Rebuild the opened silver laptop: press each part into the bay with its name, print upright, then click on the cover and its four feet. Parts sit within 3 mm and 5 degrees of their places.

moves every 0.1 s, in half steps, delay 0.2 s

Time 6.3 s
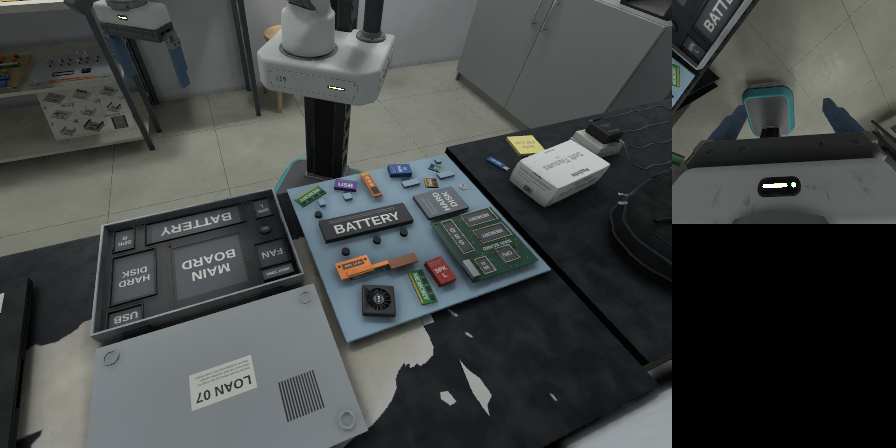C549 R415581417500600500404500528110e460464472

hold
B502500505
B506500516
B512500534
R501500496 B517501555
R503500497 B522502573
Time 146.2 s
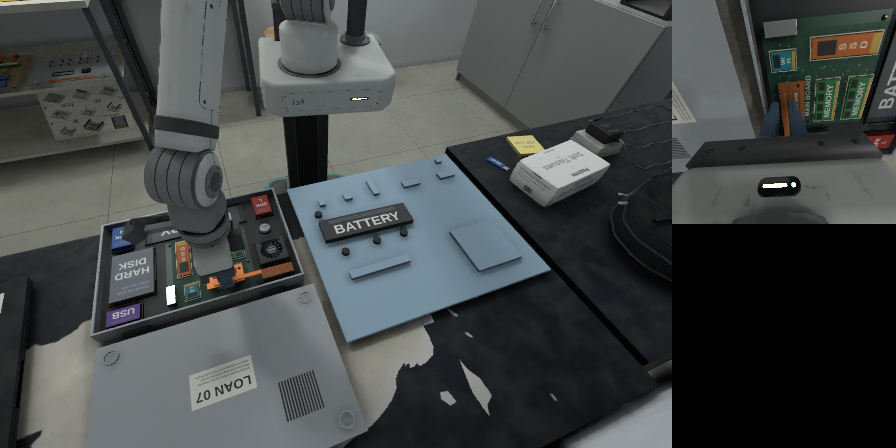C549 R456626331500600500467500594006e469501394

R500502500
R500514500
R500528500
R500532500
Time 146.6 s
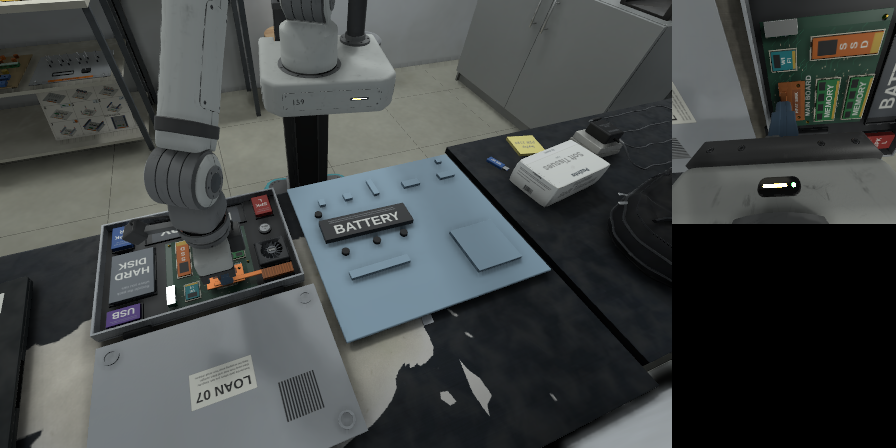C549 R456627331500600500467500594000e469502394

R501540503
hold
R499540502
hold
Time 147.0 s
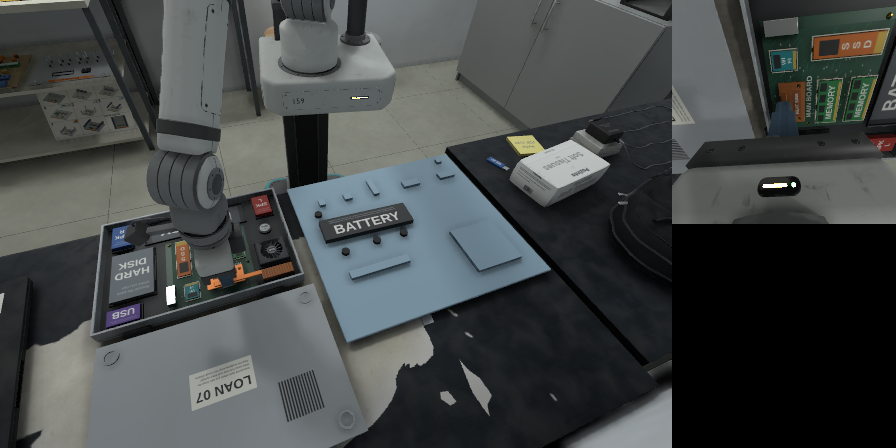C549 R456627331500600499467501594000e469503393

hold
R501524503
R503504503502500501540
R512478509502500501540
R528452517500500500540
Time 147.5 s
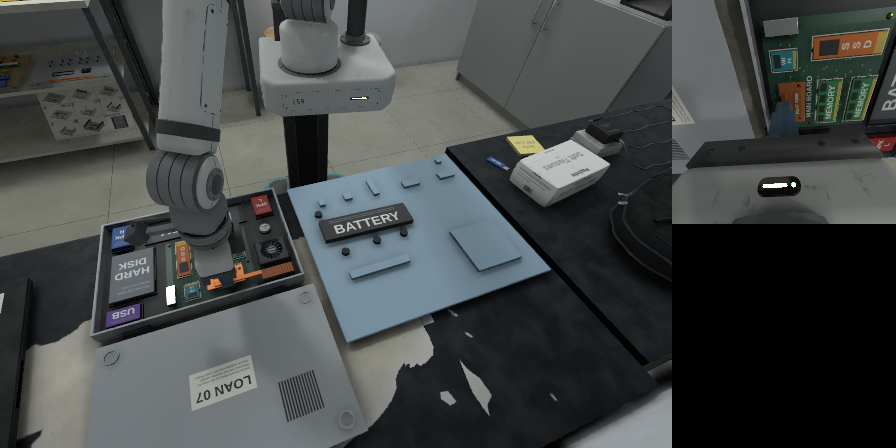C549 R456627331500600500467500594000e469502394

R556448532498500499540
R584468549500502500540
R600488558500502500539
R604494559
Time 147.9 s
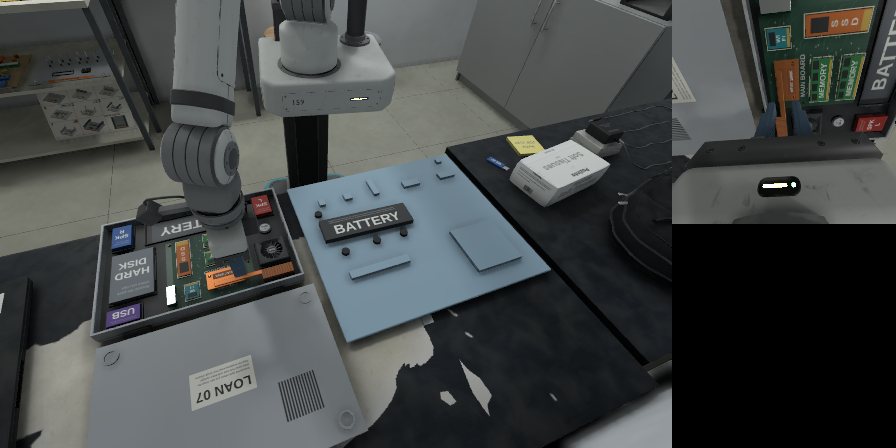C549 R466619337500600500468500595032e475493400

R603498561500502500500
R603500561
R604500559
R603500561
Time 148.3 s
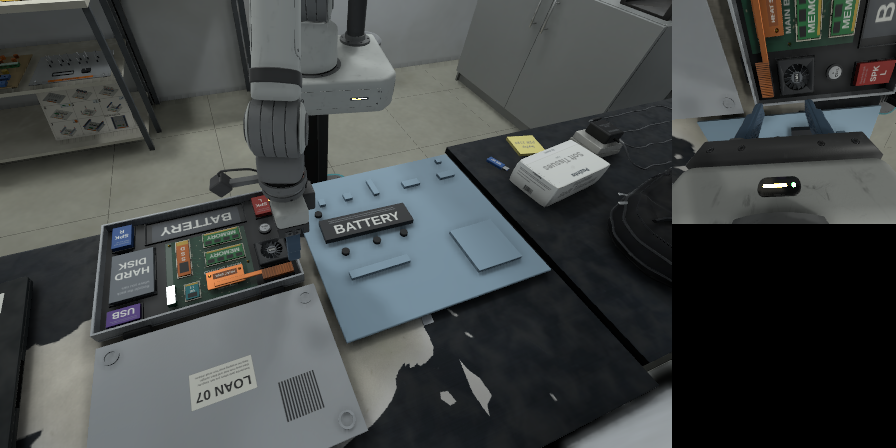C549 R490619351499600499469500595062e487486405

R603502561501502498500
R600506558
R588512551
R570518542
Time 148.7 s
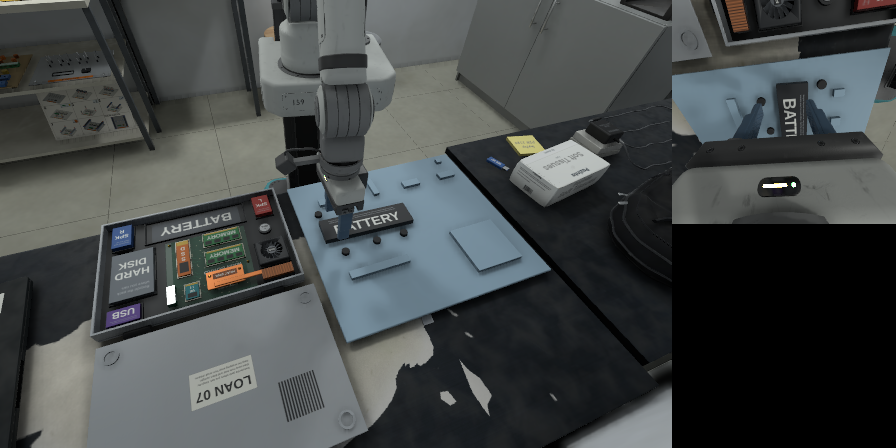C549 R508619361500600499470500595062e499483410

R546522526
R523520513
R507514505
hold
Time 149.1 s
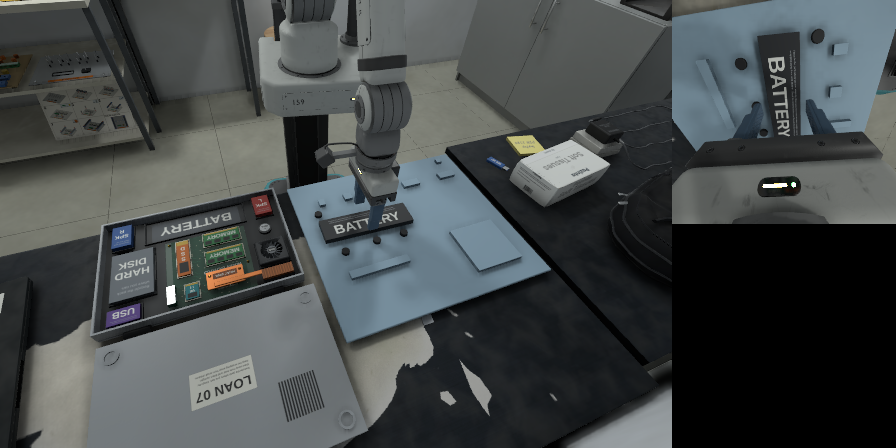C549 R519623368500600500470500595062e506484411

R500500500
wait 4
R501500498
hold
hold
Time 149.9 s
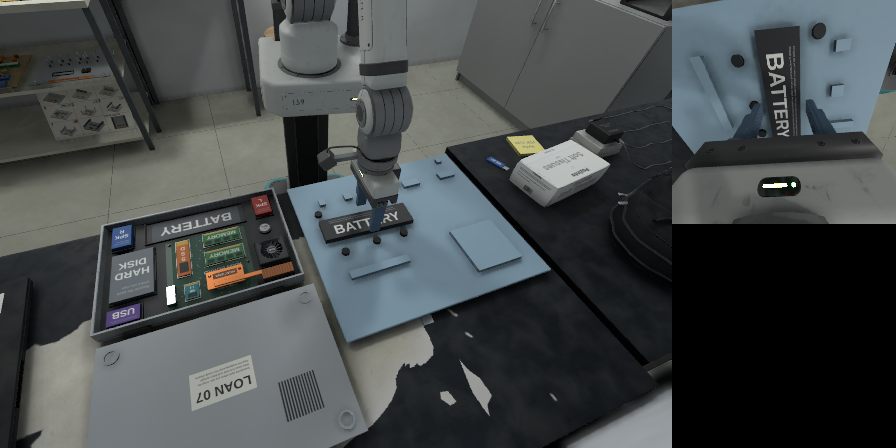C549 R519624368500600500470500595062e506484410

hold
R499512502
R499522502
R498522499
R499512497
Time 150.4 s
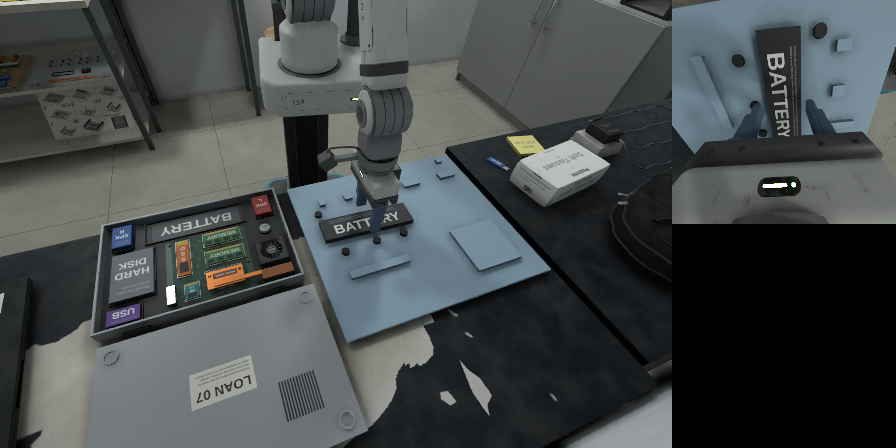C549 R519625368500600500470500595062e507486409

R500504500
hold
hold
R500500500500502500478
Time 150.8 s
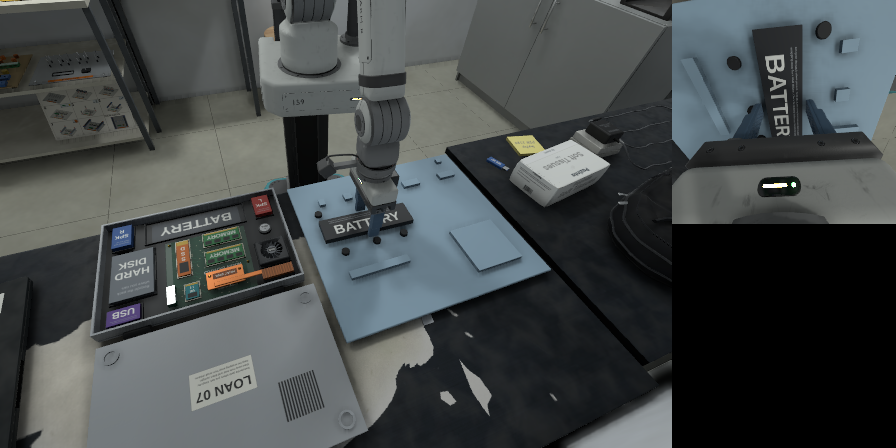C549 R519628367500600500470500595062e507487408

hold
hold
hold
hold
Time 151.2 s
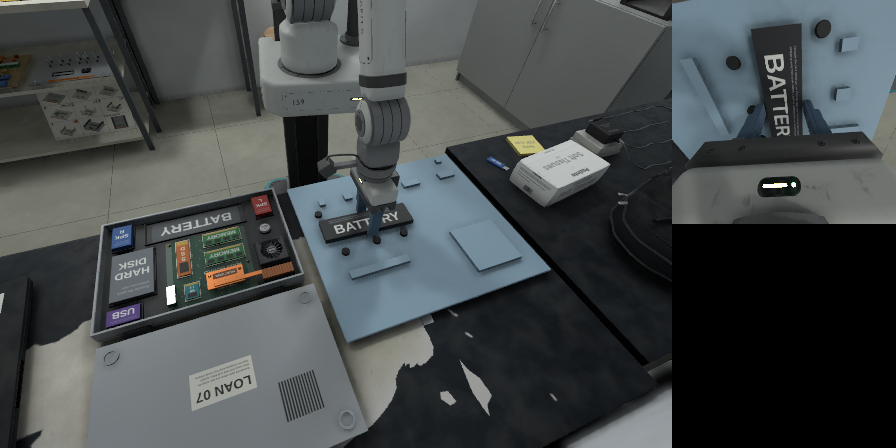C549 R519628367500600500471500596052e507487408

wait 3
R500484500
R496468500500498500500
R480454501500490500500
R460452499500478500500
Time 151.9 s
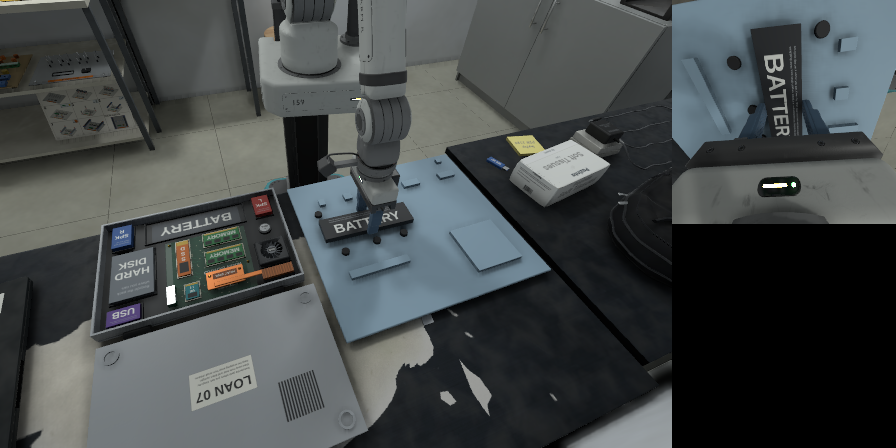C549 R519625367500600500470500595051e506485410

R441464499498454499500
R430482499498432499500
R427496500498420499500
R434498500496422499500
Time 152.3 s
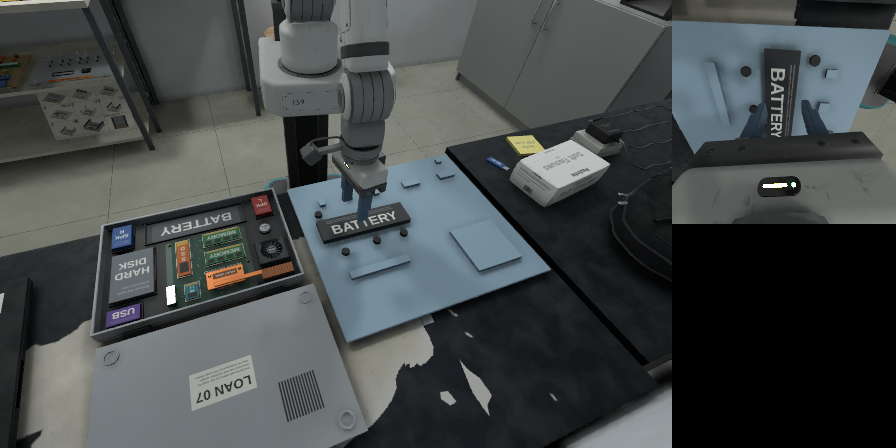C549 R508618367501600499444501583041e499480414

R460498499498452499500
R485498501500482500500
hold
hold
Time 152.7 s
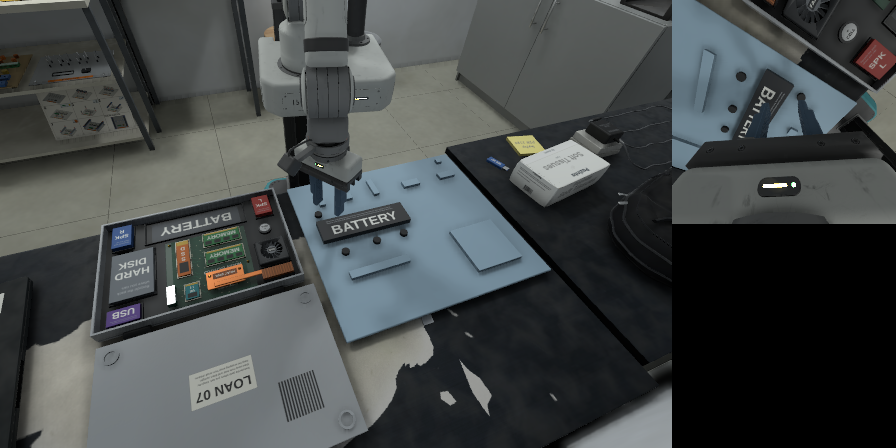C549 R499618367503600498418503558040e493479414

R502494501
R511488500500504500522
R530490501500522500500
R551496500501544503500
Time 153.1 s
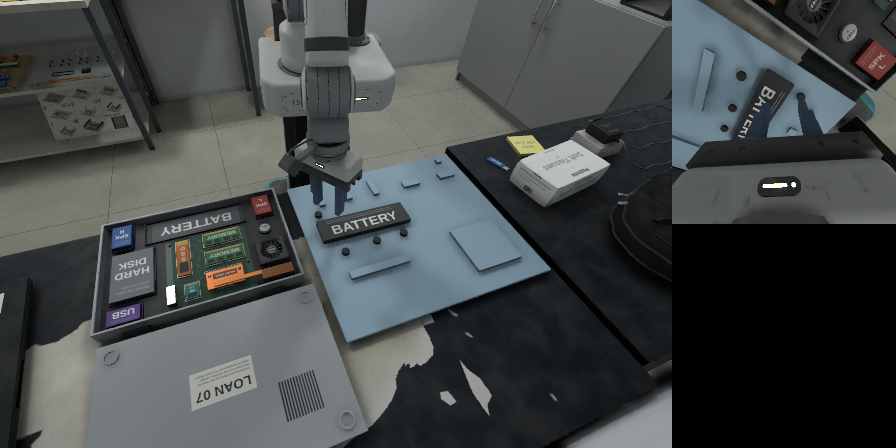C549 R500617367502600498419503558040e493478415

R568504501501562503500
R572512502502570501500
R557526503502564501500
R540536502504552501500
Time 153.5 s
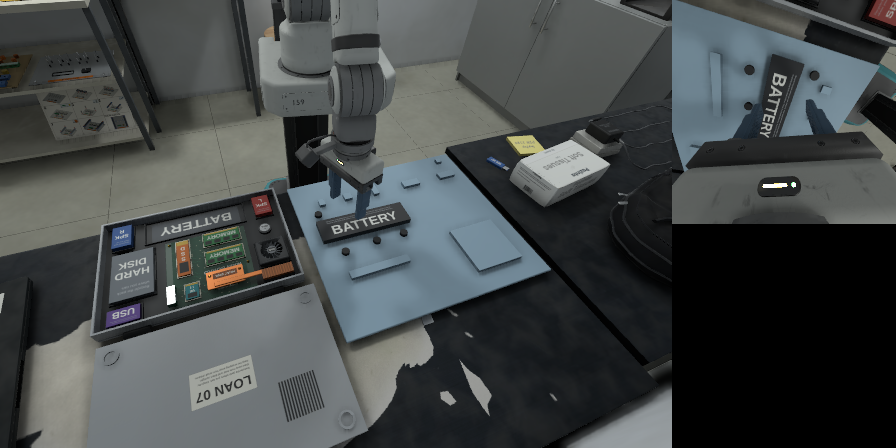C549 R512617367500600499446501584062e501479415

R522534500502530501500
R508524501
hold
R500502500
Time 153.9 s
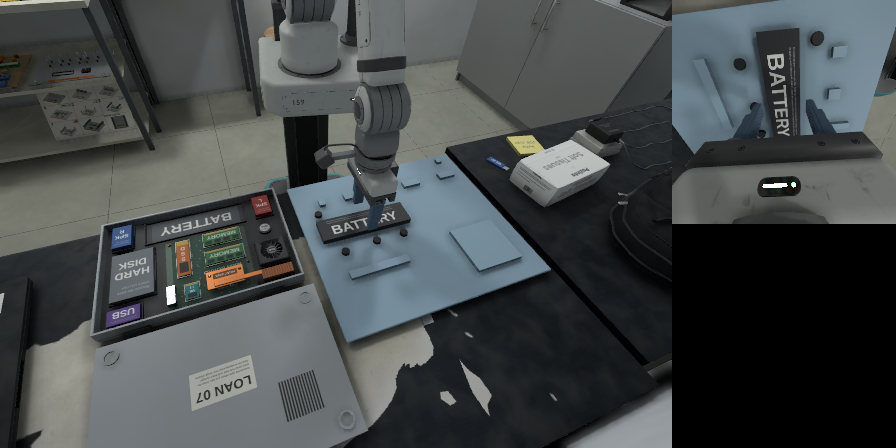C549 R517624368499600500468500595062e505484410

hold
hold
R500512500500502500500
R500522500
R500522500
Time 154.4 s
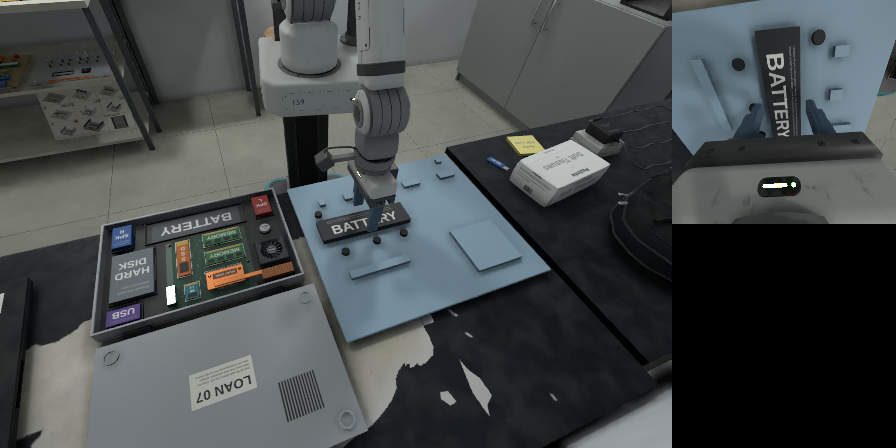C549 R517625368499600500469500595062e506485410

R500512500
hold
hold
R500500500500500500478
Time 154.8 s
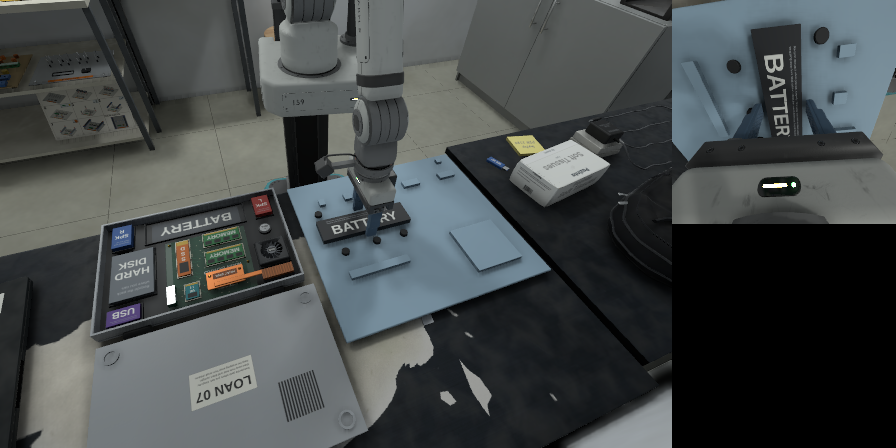C549 R517628368499600500469500595062e506487408

hold
hold
hold
hold
hold
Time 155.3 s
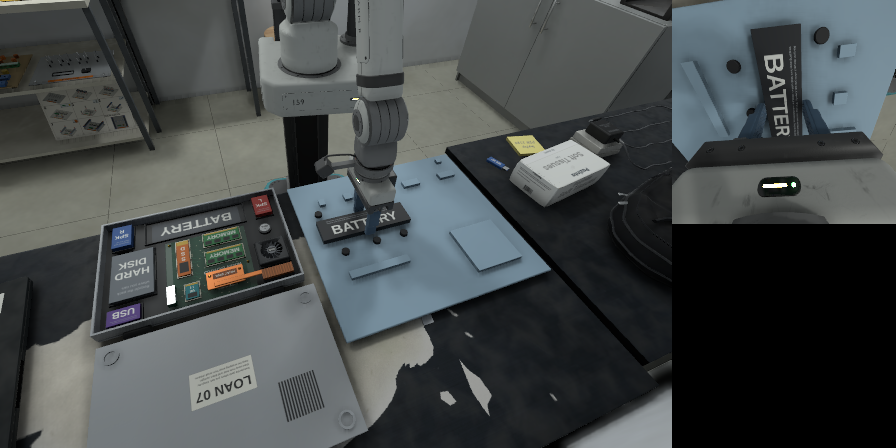C549 R517628368499600500469500595052e506487408

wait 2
R498484499
R496468500500498500500
R480454501498490499500
R461452500498478499500
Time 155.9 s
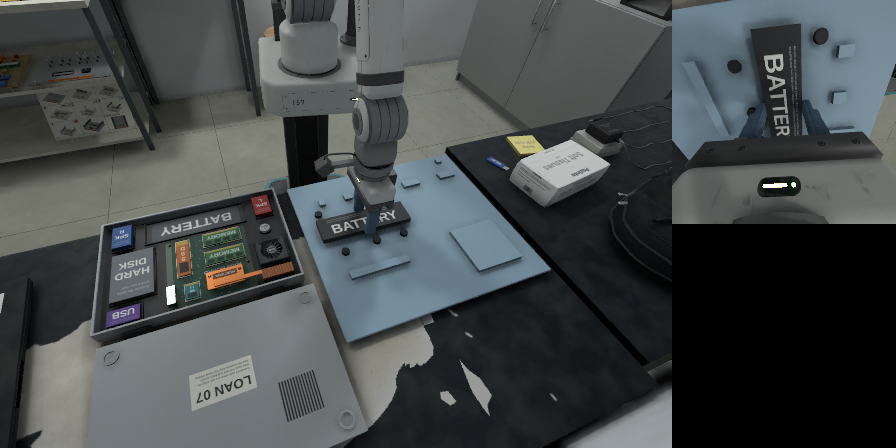C549 R517625367499600500469500595051e505485410

R441464499498454499500
R430480499498432499500
R427494500499420497500
R430496499499418497500
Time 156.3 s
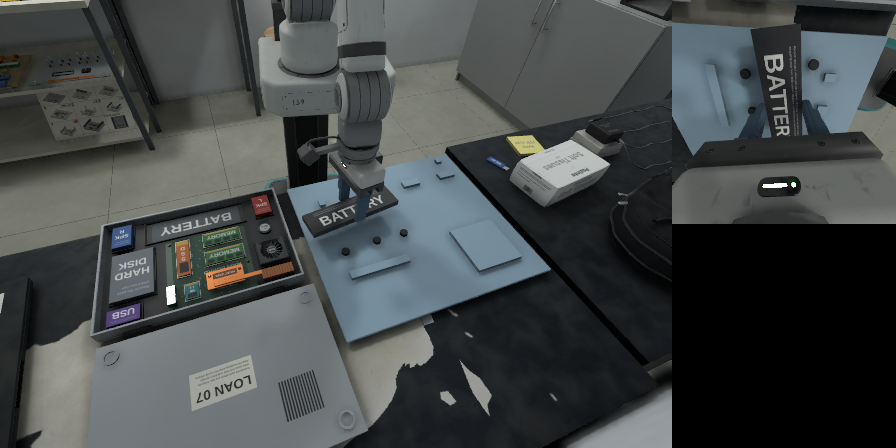C549 R507618368501600499442502582051e498479414

R430498499499416497500
R429498501497416497500
R429498501499416497500
R429498501499416497500
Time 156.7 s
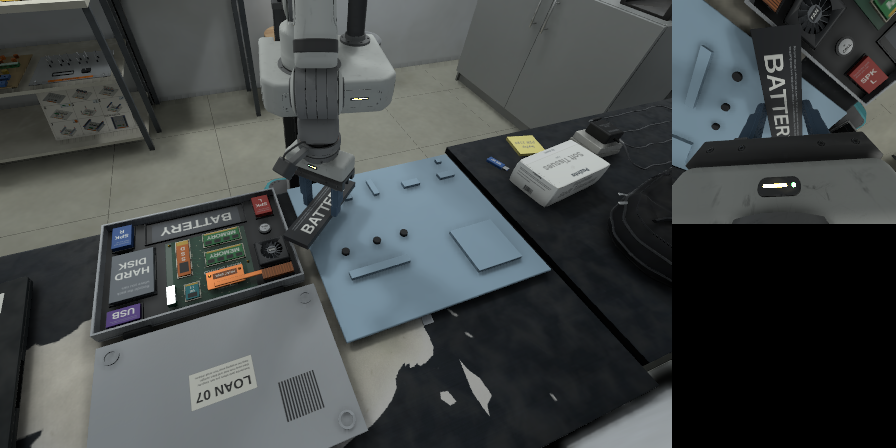C549 R492618367504600499407505536051e488479414

R432498499499416497500
R432500499499416497500
R430498499501416498500
R430498499501416496500
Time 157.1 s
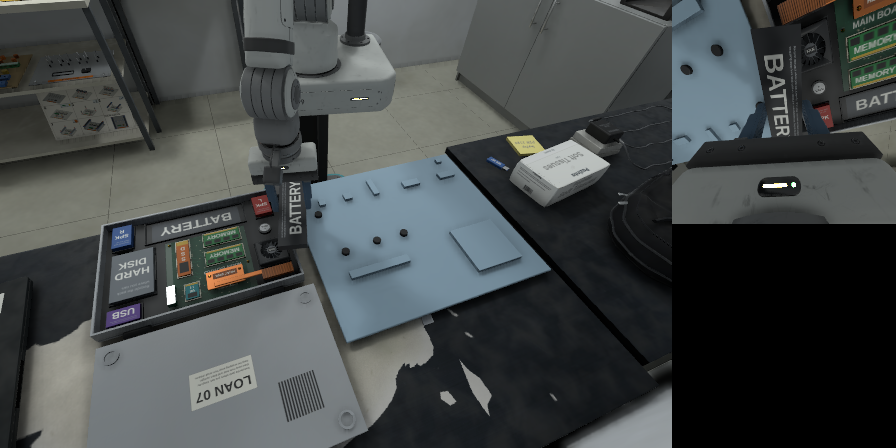C549 R478618367507600501403507478051e479479413

R430498499503416497500
R431498501503416499500
R432498499503416499500
R432498499503416499500
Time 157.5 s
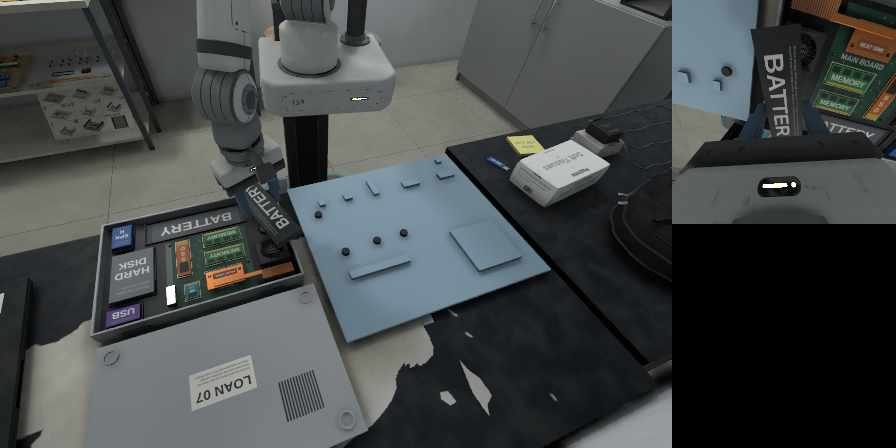C549 R464618367507600507431510428051e471482412

R430498499503416499500
R429500501503416499500
R429500501504416500500
R428502498504420501500
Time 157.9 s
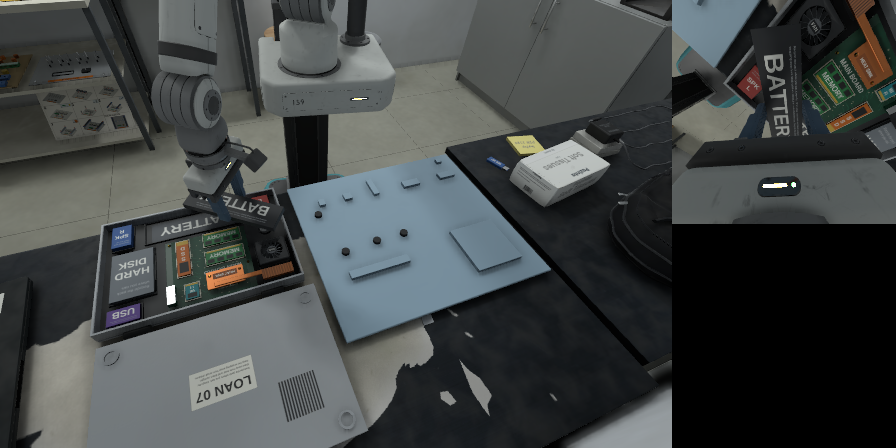C549 R448618367502599512491512401051e465484411

R430508499502434501500
R434514498502454501500
R452516501500476500500
R475514499
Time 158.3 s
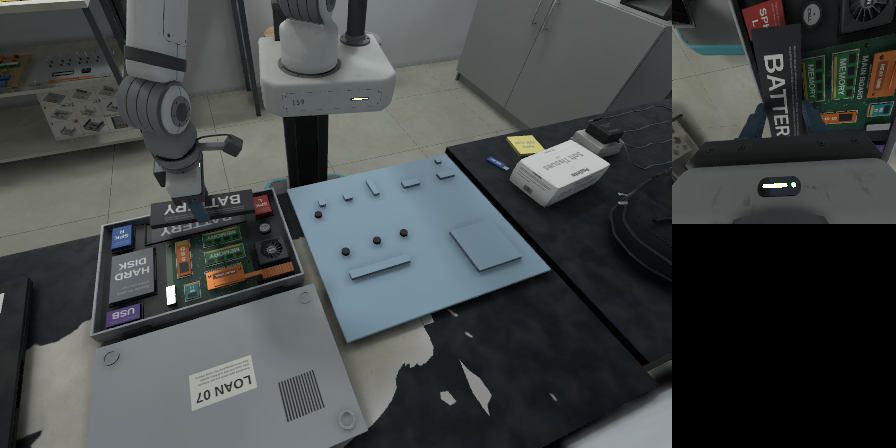C549 R436620367497599514530514406051e459487410

R491508501
hold
hold
hold
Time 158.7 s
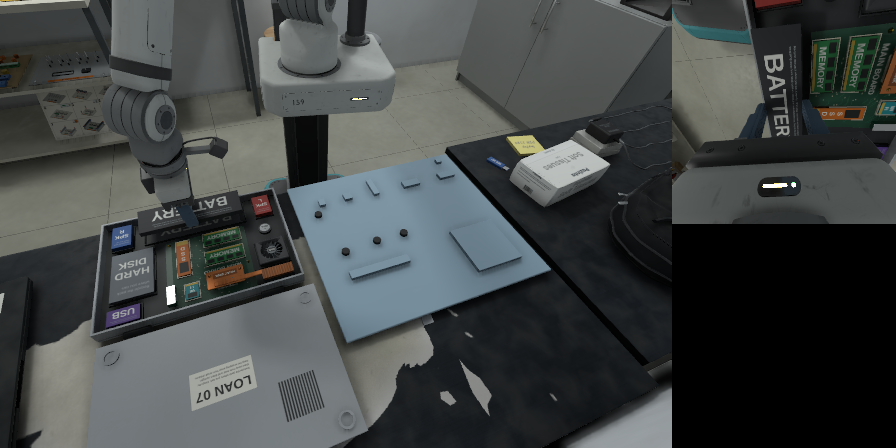C549 R432622367496599513533514407051e457489409

hold
R500510500
R501520498
R501524498
R500520500
R501514503
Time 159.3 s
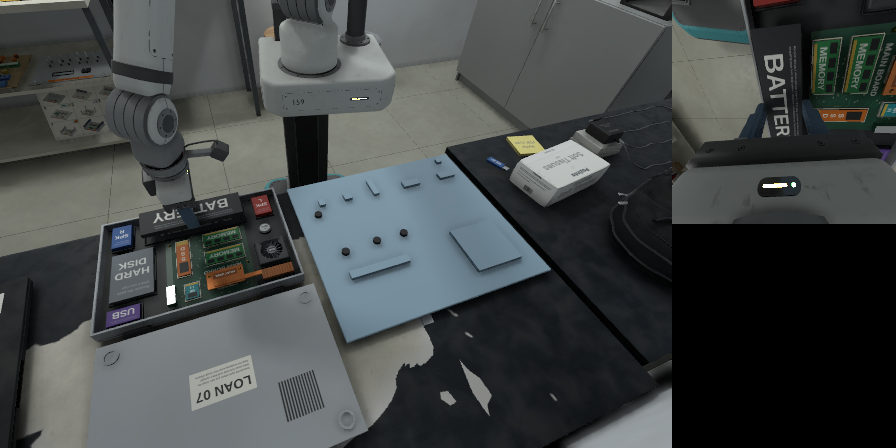C549 R432625366496599513533514407051e456491407

R500512500500500500510
R500506500500500500505
hold
hold
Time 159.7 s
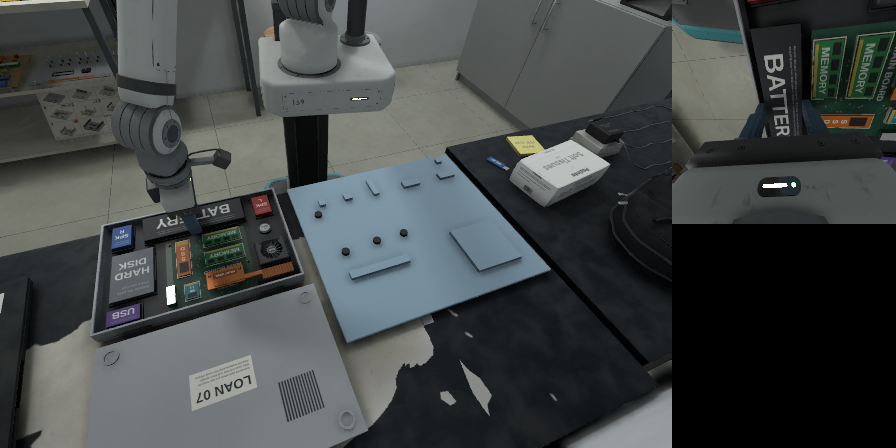C549 R432628367496599513533514407051e455493406

R500498500
R500492500492500499500
R500486500482500495497
R501486503481500493500
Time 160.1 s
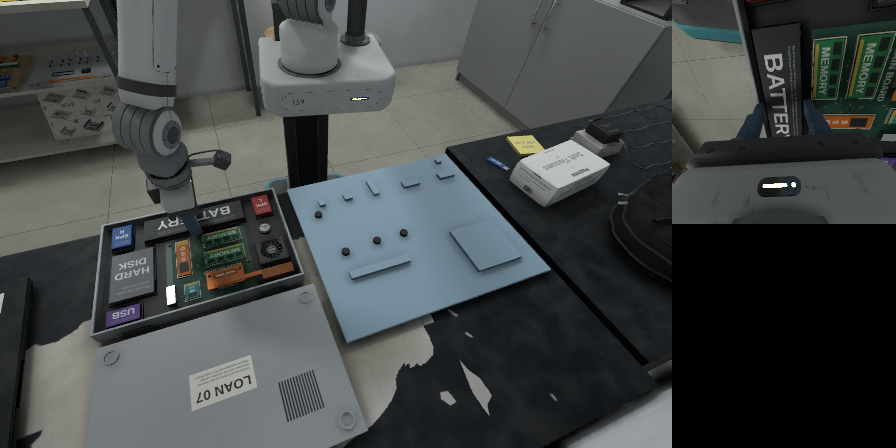C549 R432628367496599513533514407056e455492406

R499492502483500494500
hold
hold
hold
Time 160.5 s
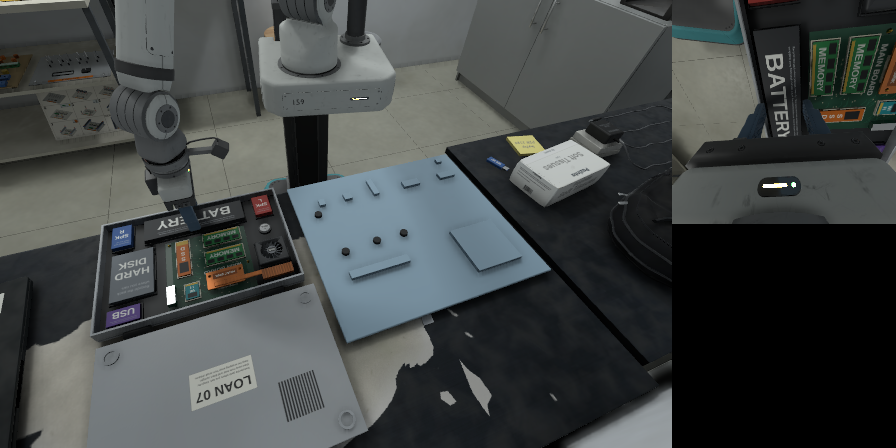C549 R432626367500600500533500406053e454488410

R500500500500500500467
hold
hold
hold
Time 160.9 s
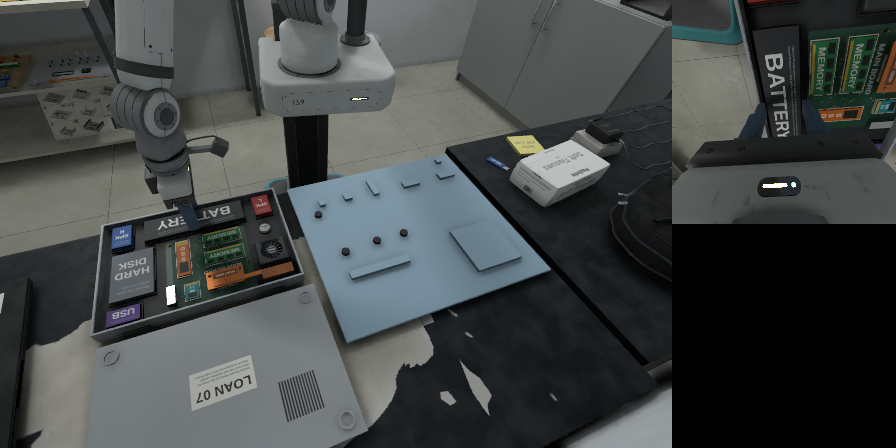C549 R432626367500600500533500406043e454488410

hold
hold
R499502502
R499518502
